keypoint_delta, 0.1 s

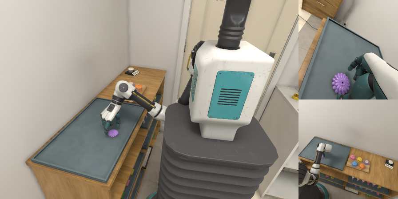R -168 605 684, -1 100 -1, -57 -1 -82, 42, tips 15 8 125, 15 86 125, 6 43 74, -10 40 66, -22 39 59. Base. Camera 650, 2 52 85, 100 -4 0

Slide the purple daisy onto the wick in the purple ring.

R500517500498501497503501504t500500499i500500500m500500500r500501499l500500500 B500500500
